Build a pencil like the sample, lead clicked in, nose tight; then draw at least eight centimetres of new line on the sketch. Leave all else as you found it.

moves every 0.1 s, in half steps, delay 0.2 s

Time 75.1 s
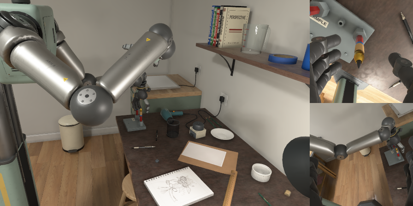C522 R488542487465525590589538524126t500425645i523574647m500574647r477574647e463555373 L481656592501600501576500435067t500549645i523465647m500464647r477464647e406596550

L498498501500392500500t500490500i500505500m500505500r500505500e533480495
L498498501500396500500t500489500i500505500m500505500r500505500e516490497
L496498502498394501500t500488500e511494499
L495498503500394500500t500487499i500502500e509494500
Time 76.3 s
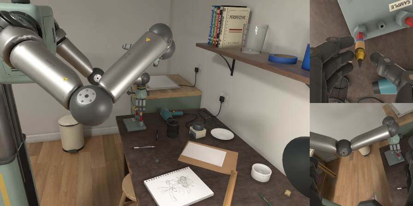C522 R488542486465525590589538524126t500425645i523574647m500574647r477574647e463555373 L481656593501600500496500600019t500519643i523483645m500483646r477483646e420587547

Lm500497501
hold
L498498501
L496500502
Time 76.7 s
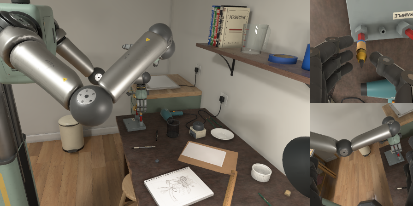C522 R488542486465525590589538524126t500425645i523574647m500574647r477574647e463555373 L480656593501600500484500599024t500521645i523480646m500480647r477480646e421586546

L495500503
hold
hold
Lt500497500i500503500m500503500r500502500
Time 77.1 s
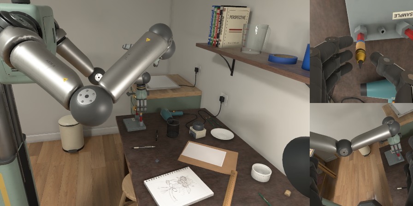C522 R488542486465525590589538524126t500425645i523574647m500574647r477574647e463555373 L480656593501600500484500599025t500522645i523480647m500479647r477480646e421586546

Lt500495500i500505500m500505500r500505500
Li500505500m500506500
Lt500495500i500505500m500506500r500505500
Lt500495500i500505500m500506500r500505500
Lt500495500i500505500m500506500r500505500
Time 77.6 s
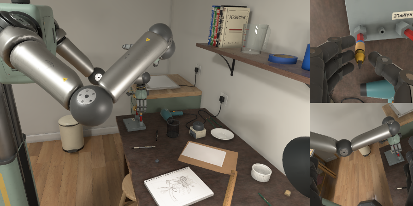C522 R488542486465525590589538524126t500425645i523574647m500574647r477574647e463555373 L480656593501600500484500599018t500518645i523483647m500483647r477483646e421586546

Lt500501500i500505500m500501499r500505500
Lt500501500i500505500r500505500
Li500505500r500505500
Li500506500r500505500
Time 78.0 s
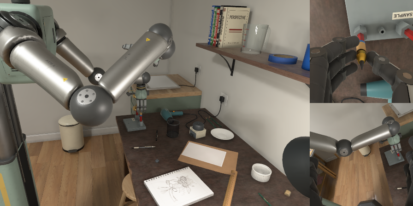C522 R488542486465525590589538524126t500425645i523574647m500574647r477574647e463555373 L480656593501600500484500599012t500516645i523489647m500486648r477489647e421586546

Lt500498500i500501500r500500499
Lt500494498i500501499m500503499r500501499
Lt500490496i500502498m500505498r500502498
Lt500490496i500503498m500506498r500503499
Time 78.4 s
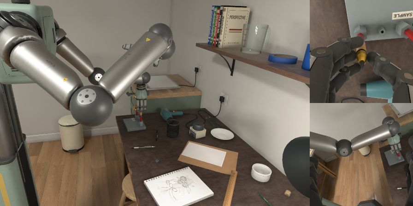C522 R488542486465525590589538524126t500425645i523574647m500574647r477574647e463555373 L480656593501600500484500599014t500517645i523494647m500486647r477494646e421586546

Lm500507498r500503499
Lm500509497
Lt500494498
Li500501500m500510497
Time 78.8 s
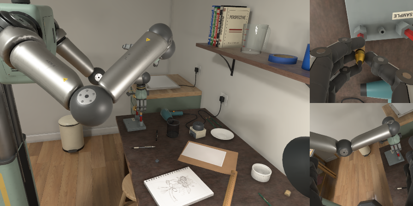C522 R488542486465525590589538524126t500425645i523574647m500574647r477574647e463555373 L480656593501600500484500599011t500513644i523496645m500485647r477496645e421587546

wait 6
L496496502
L496496502500508500500
L498496501500546500500
L498498501500588500500e475516516
L498498501502606499500
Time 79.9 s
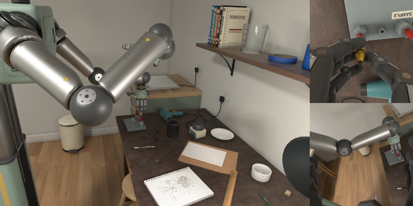C522 R488542486465525590589538524126t500425645i523574647m500574647r477574647e463555373 L480656594501600500487500599011t500513644i523497645m500485647r477496645e421586547

L498498501502608499500
L500498500502612499500
L499496498502608499500
L499496498500608500500i500501500m500511496r500501500
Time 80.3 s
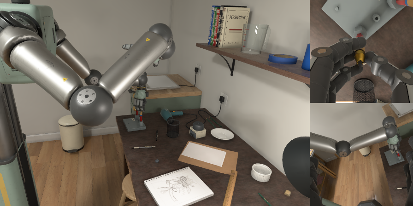C522 R488542486465525590589538524126t500425645i523574647m500574647r477574647e463555373 L480656594500600500558500582011t500513644i523497645m500485647r477497645e414591550

L499498498500608500500
L498498496502610499500
L496498497501608497500
L497498499499610498500
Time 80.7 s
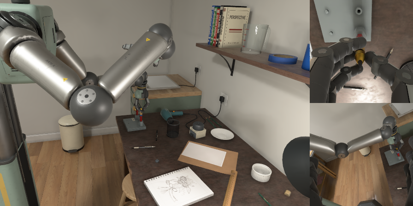C522 R488542486465525590589538524126t500425645i523574647m500574647r477574647e463555373 L481656593500600500599500511011t500513644i523498645m500485647r477497645e408595551

L499498498500610500500
L496498497502610499500
L495498498502610499500
L496498497500608500500
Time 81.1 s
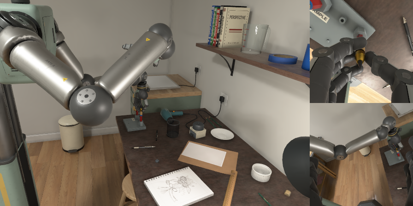C522 R488542486465525590589538524126t500425645i523574647m500574647r477574647e463555373 L481656593500600500575500434011t500513644i523498645m500485647r477497645e403597550

L496498500500606500500
L496498500499608498500
L496498500500612500500
L496498500502610499500
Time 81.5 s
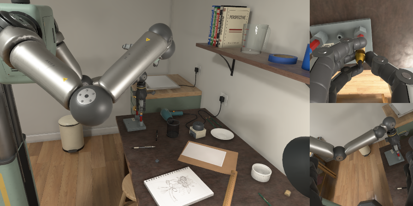C522 R488542486465525590589538524126t500425645i523574647m500574647r477574647e463555373 L480656592500600500503500400010t500513644i523498645m500485647r477497645e400599549

L496498502500610500500
L496500502500608500500
L496500502500608500500
L496498502500608500500e518488518
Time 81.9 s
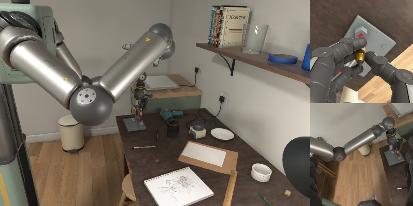C522 R488542486465525590589538524126t500425645i523574647m500574647r477574647e463555373 L479656593500600500426500432010t500513644i523498645m500485647r477497645e400599549

L499498503500608500500
L499498503500610500500
L498498501500608500500
L498498501502610499500
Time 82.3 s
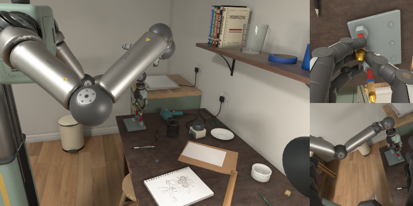C522 R488542486465525590589538524126t500425645i523574647m500574647r477574647e463555373 L479656593501600500400501509010t500513644i523498645m500485647r477497645e403597552

L499498503502610499500
L499498503501608502500
L501498502501610502500e517478532
L500498500501610502500e509488518
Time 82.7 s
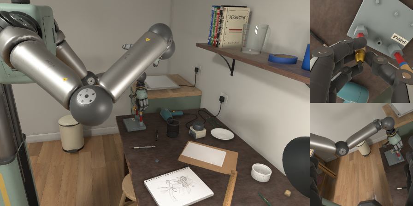C522 R488542486465525590589538524126t500425645i523574647m500574647r477574647e463555373 L480656593501600500440500580010t500513644i523498645m500485647r477497645e406594557

L500496500500608500500t500494498m500512496e504494509
L500498500500610500500e503496505
L499498498502610499500e502496508
L499498498502610499500e502496508
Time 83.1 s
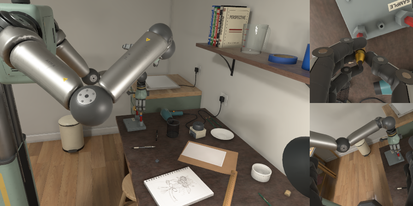C522 R488542486465525590589538524126t500425645i523574647m500574647r477574647e463555373 L480656594500600500519500598010t500513644i523498645m500485647r477497645e408591560

L499498498502608499500e502496504
L499498498502608499500e502496504
L499498498502612499500e504494509
L498498496503610501500
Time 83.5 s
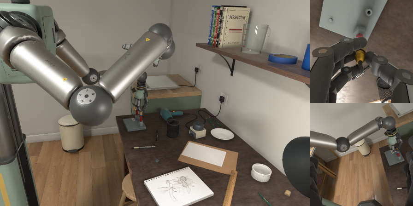C522 R488542486465525590589538524126t500425645i523574647m500574647r477574647e463555373 L480656593501600500585499553010t500513645i523498645m500485647r477497645e408591561

L498498496503602501500t500495499m500509497e509478533
L496498500500564500500t500498499m500503499
Lt500500499m500499500
Lt500501500i500499500r500499500
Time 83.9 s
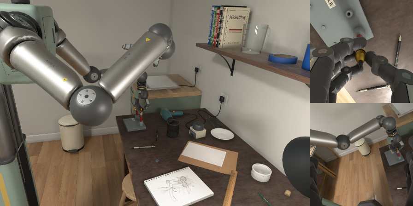C522 R488542486465525590589538524126t500425645i523574647m500574647r477574647e463555373 L481656593500600501596500473011t500513645i523498645m500485647r477497645e409589565

Lt500501500i500498500m500499500r500498500
Lt500501500
Lt500503500i500496500m500497500r500496500
Lt500507500i500490501m500494499r500490501
Lt500509500i500484501m500493499r500485501
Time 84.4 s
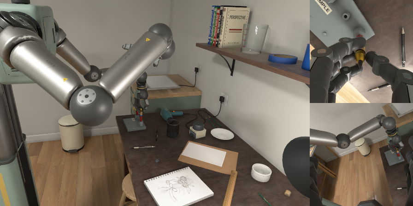C522 R488542486465525590589538524126t500425645i523574647m500574647r477574647e463555373 L480656593500600500593500464014t500515645i523497645m500483647r477496645e409588566

Lt500506500m500495500r500487502
Lt500503500i500491501m500499500r500491501
Li500495501m500501500
Lm500502500
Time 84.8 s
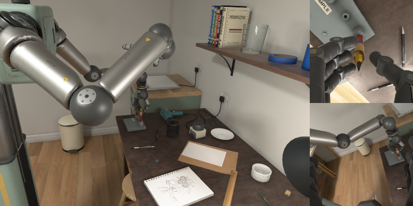C522 R488542487465525590589538524126t500425645i523574647m500574647r477574647e463555373 L480656593501600500593500464027t500522645i523484646m500477647r477484646e409588566

hold
hold
L498496501500454500500
L498496501500408500500
L496498500497390499500e490524460
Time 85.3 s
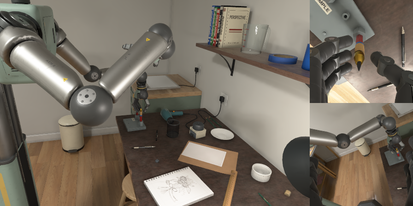C522 R488542486465525590589538524126t500425645i523574647m500574647r477574647e463555373 L480656593501600500593500464027t500523645i523479647m500479647r477479646e409588566

L496498500499390498500
L496498500500392500500
L496498500500390500500
L496498502500392500500
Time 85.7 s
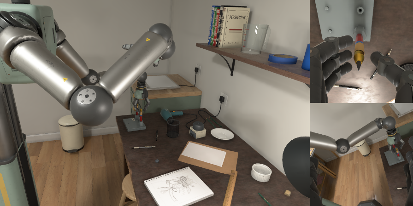C522 R488542486465525590589538524126t500425645i523574647m500574647r477574647e463555373 L480656593501600500592499539027t500523645i523479647m500479647r477479646e407593558

L496498502500392500500
L496498500500392500500
L496498500499392498500
L496498500499392498500
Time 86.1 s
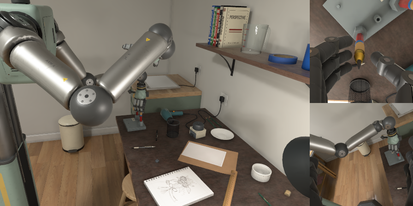C522 R488542486465525590589538524126t500425645i523574647m500574647r477574647e463555373 L480656594500600500532500595027t500523645i523479647m500479647r477479646e404596553

L497498499500390500500
L497498499500392500500
L496500497500392500500
L497498499499392498500
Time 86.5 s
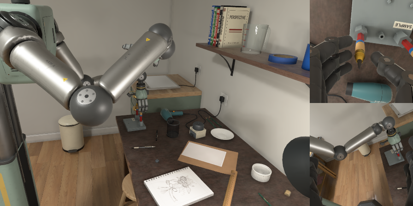C522 R488542486465525590589538524126t500425645i523574647m500574647r477574647e463555373 L480656593501600500452500588027t500523645i523479647m500479647r477479646e401598550

L497498499499390498500
L497498499498392501500
L497498499498392501500
L497498499500390500500
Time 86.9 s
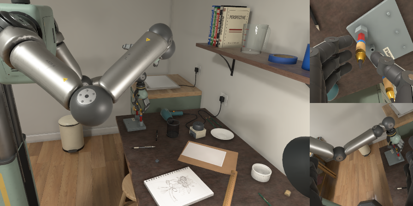C522 R488542486465525590589538524126t500425645i523574647m500574647r477574647e463555373 L480656593501600500403501523027t500523645i523479647m500479647r477479646e400599549

L499498498500388500500
L499498498499392498500
L499498498499392498500
L499500498500392500500e530484503
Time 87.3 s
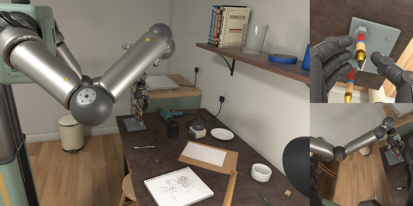C522 R488542486465525590589538524126t500425645i523574647m500574647r477574647e463555373 L480656593500600500418500443027t500523645i523479647m500479647r477479646e401599549

L500498500500392500500
L500498500498388501500
L499498498498390501500
L497498499500392500500
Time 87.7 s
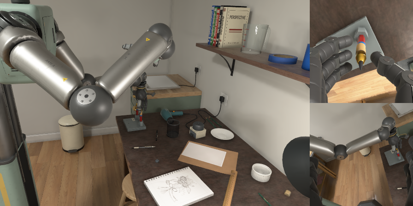C522 R488542486465525590589538524126t500425645i523574647m500574647r477574647e463555373 L480656593501600500487501401027t500523645i523479647m500479647r477479646e406596550

L498498501500392500500
L498498501498392501500e525486497
L498498501498392501500e506496499
L496498502500390500500e504496498
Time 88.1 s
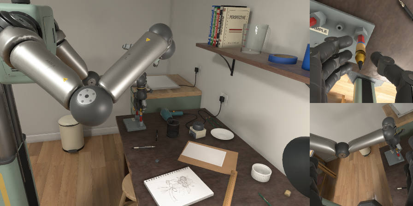C522 R488542486465525590589538524126t500425645i523574647m500574647r477574647e463555373 L480656593501600500566500425027t500523645i523479647m500479647r477479646e413592549

L497496504499392498500e510494498
L496498502499388498500e510496498
L498498501498390501500e506496499
L498498501498390501500e503496501
